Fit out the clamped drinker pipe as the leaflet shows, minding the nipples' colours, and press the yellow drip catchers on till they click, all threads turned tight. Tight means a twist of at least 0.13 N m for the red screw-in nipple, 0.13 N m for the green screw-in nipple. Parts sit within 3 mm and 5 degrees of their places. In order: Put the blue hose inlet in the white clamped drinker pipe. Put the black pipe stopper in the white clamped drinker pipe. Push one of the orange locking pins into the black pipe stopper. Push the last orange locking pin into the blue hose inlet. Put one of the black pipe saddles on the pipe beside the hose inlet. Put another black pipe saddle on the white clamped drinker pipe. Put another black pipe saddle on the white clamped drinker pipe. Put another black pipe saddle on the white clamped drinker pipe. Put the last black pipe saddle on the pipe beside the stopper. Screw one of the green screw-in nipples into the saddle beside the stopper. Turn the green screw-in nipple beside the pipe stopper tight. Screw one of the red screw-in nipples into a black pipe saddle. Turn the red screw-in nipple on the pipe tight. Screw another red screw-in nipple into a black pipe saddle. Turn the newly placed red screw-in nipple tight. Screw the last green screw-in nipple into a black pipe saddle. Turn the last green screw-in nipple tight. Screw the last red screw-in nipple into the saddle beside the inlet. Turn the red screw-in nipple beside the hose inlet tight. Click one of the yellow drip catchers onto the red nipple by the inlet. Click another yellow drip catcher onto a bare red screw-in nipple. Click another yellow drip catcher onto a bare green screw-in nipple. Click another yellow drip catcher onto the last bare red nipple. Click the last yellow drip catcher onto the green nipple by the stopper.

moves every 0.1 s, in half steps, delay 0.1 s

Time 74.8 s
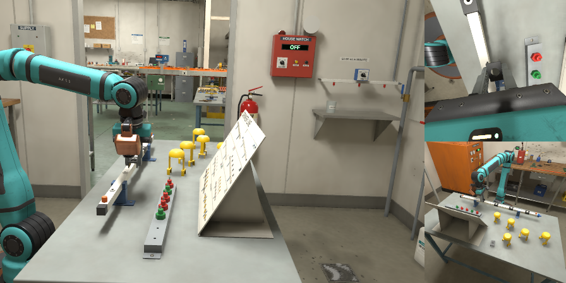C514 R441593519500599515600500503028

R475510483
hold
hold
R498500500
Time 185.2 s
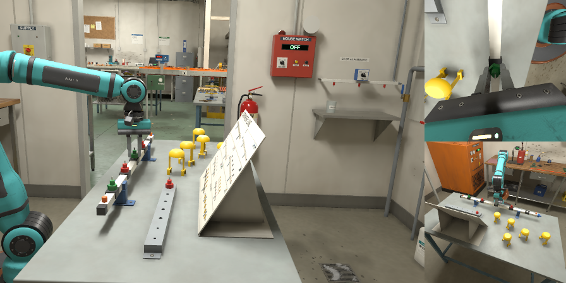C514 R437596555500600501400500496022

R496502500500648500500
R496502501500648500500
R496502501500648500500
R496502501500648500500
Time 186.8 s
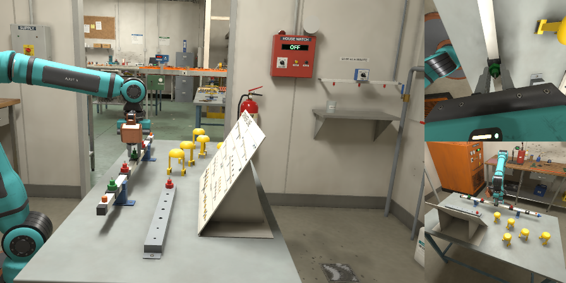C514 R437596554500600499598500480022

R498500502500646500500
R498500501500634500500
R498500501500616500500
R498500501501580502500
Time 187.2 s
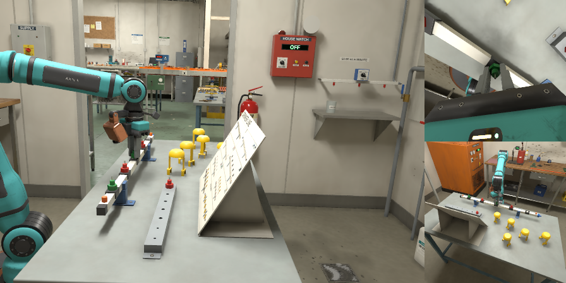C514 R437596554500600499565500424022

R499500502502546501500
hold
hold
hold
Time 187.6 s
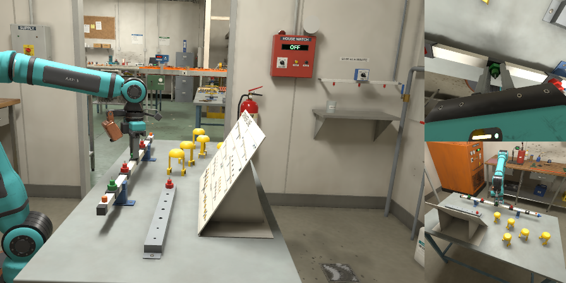C514 R437596554499600500549500413022

hold
R499500502500500500510
hold
hold
hold
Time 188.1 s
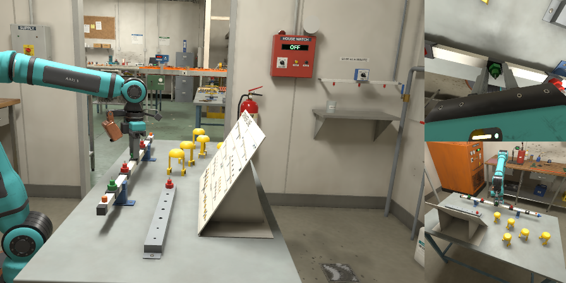C514 R437596555499600499549500413032

R497498501501490498500
R497500501501462498500
R496500500501430498500
R497500501500396500500
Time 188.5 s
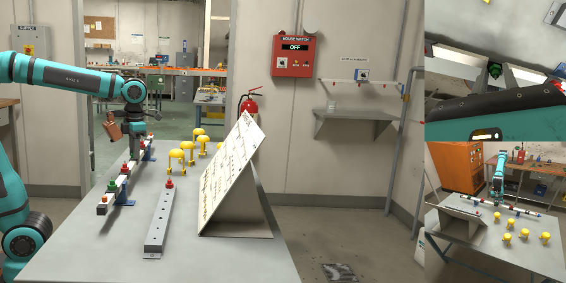C514 R437597555500600500558500418032

R497500500500374500500
R497500500500360500500
R497498499500356500500
R497498499500354500500
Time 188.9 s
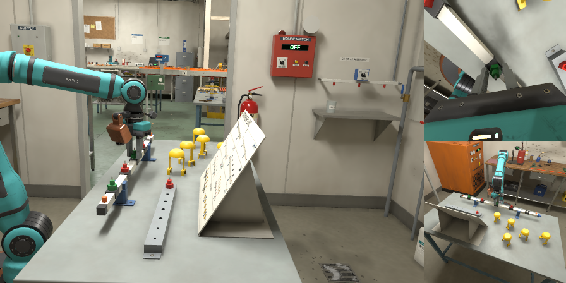C514 R437597555500600500597500474032

R498498500500354500500
R498498500500354500500
R498498501500354500500
R497498501500354500500
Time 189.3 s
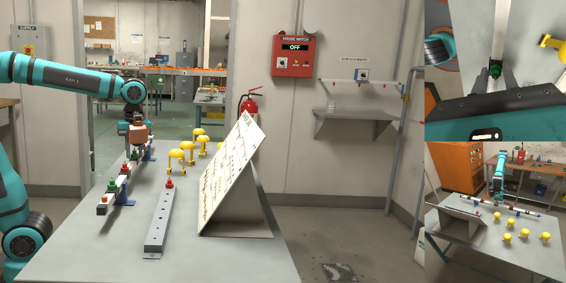C514 R437597555499600500585501553032

R497498500500354500500
R499498498502354499500
R497498499502354499500
R498498501502354499500
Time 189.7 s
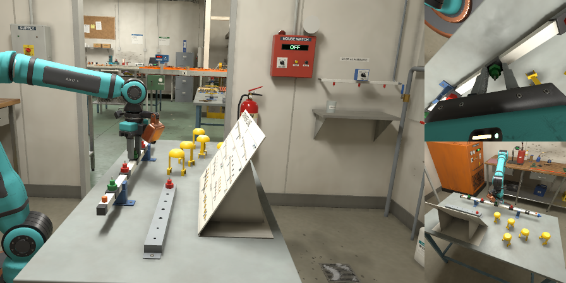C514 R437597555500600500520500598032

R498498500500354500500
R498498500500354500500
R498498499500354500500
R497498501500354500500
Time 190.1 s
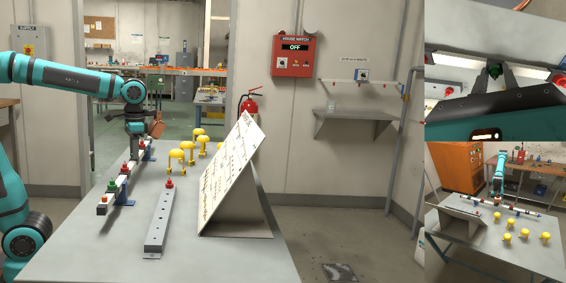C514 R437597555500600500442500581032

R499498501500354500500
R498498501500354500500
R500498500500354500500
R498498500500354500500
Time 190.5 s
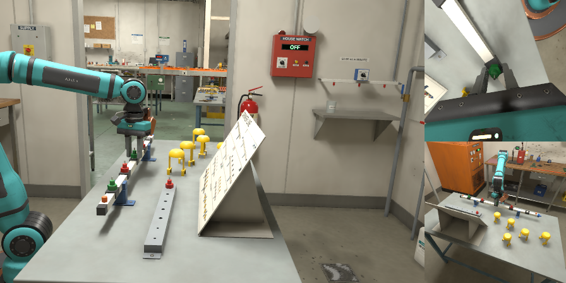C514 R437597555500600500401500513032

R498498500500356500500
R498498500500360500500
R498498499500374500500
R498498499500398500500
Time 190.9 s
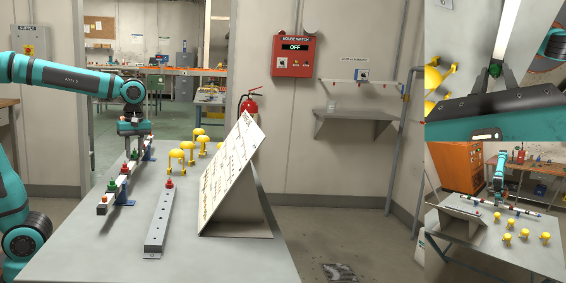C514 R437597555501600500422500438032

R497498500500436500500
R498498501500468500468
hold
hold
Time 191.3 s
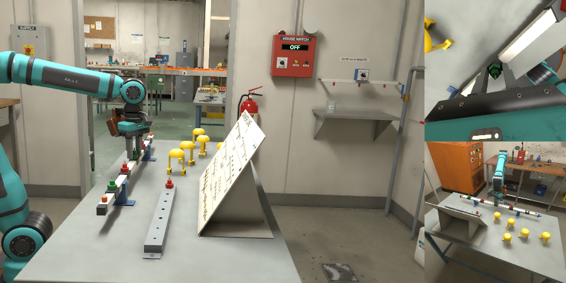C514 R437597555501600500449501414022

R498498501
R498498501500510500500
R498498501500536500500
R498498501500568500500
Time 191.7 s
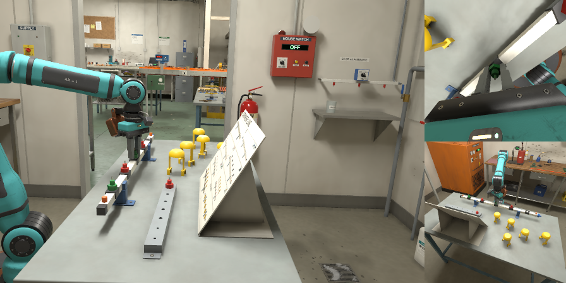C514 R437597555501600500448501415022

R498498501500602500500
R498498501500626500500
R497498500500638500500
R497498501500644500500
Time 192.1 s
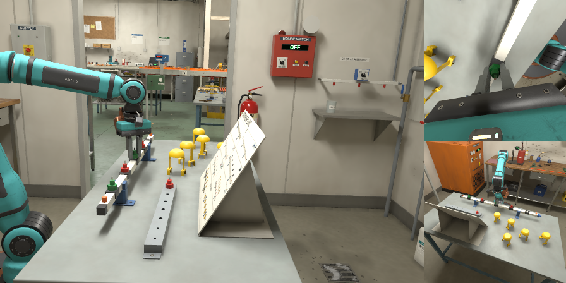C514 R437597555501600500411500455022

R498498499500646500500
R498498500500646500500
R498498500500646500500
R498498500500646500500
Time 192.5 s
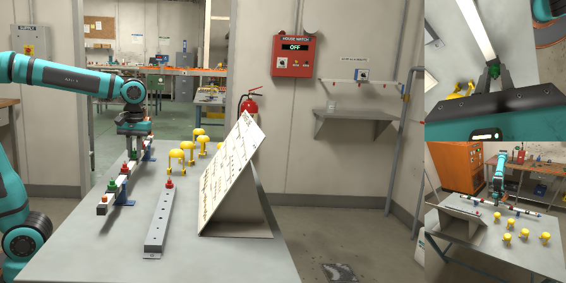C514 R437597555500600499410500544022

R497498499500646500500
R497498500500646500500
R497498500500646500500
R497498501500646500500
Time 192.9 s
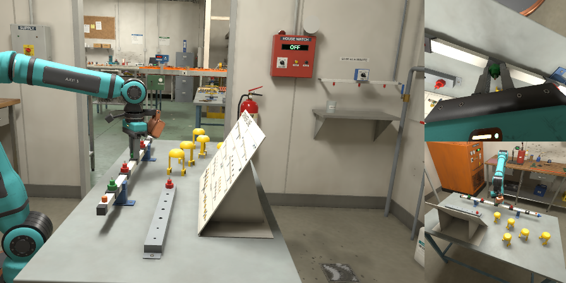C514 R437597555500600499461500592022

R496498501500646500500
R496498502500646500500
R496498500500646500500
R496498501500646500500
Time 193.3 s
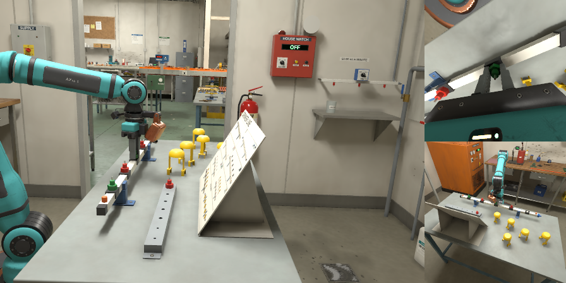C514 R437597554499600500540501591022

R497496502500646500500
R497496503500648500500
R496496502500648500500
R496496503500646500500
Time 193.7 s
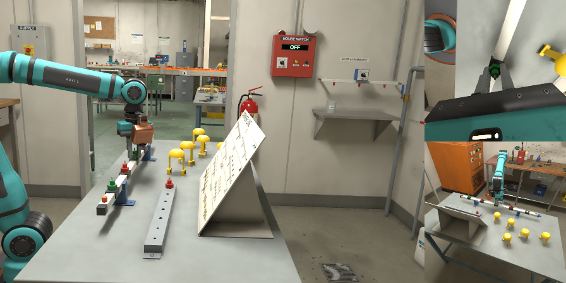C514 R437597554499600500594501533022

R498496501500646500500
R498496502500646500500
R498496502500642500500
R499496503500628500500
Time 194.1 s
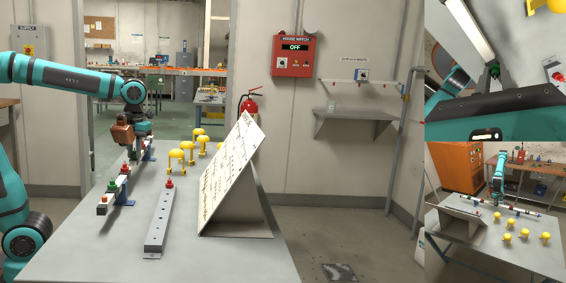C514 R437597554500600501588501453022

R498496501500606500500
R499496501500568500500
hold
hold
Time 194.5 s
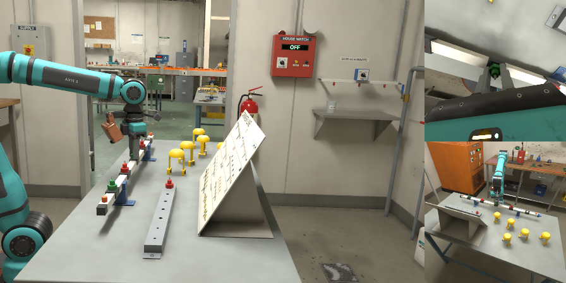C514 R437597554500600501551501414022

hold
hold
R499496502500500500510
hold
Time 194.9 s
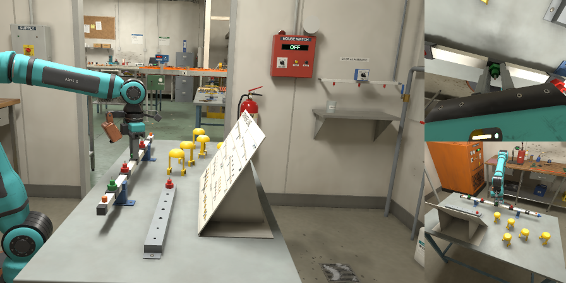C514 R437597554500600501548501412024

hold
R497498501500482500500
R497498501500454500500
R497498501500418500500
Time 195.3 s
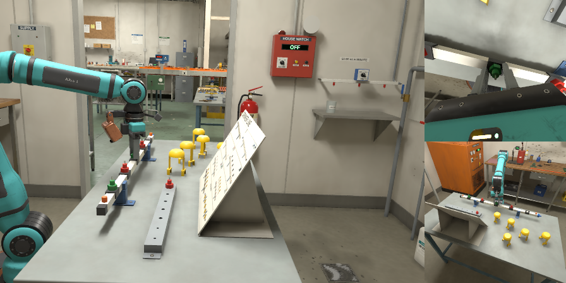C514 R437597555500600501552501414032

R497498501498388499500
R497498500498368499500
R497498500500358500500
R497498499500354500500
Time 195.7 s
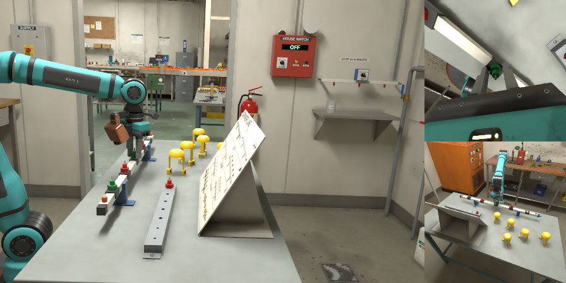C514 R437597555500600500591500459032

R498498501500354500500
R498498500500354500500
R498498500500354500500
R498498499500354500500
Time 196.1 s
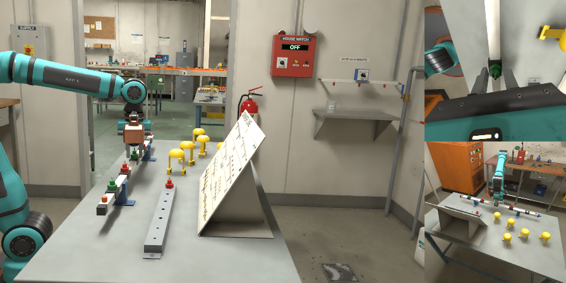C514 R437597555499600500588501548032

R498498499501354498500
R497498500501354498500
R497498500502354499500
R498498501500354500500
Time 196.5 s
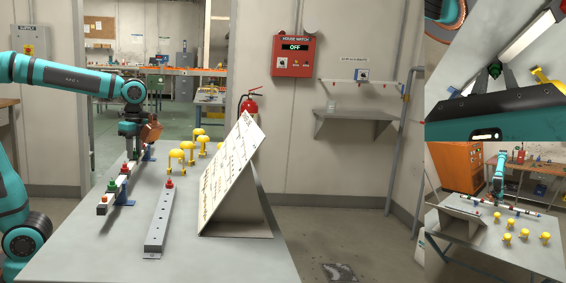C514 R437597555500600500534500594032

R498498500500354500500
R498498500500354500500
R498498500500354500500
R498498499500354500500
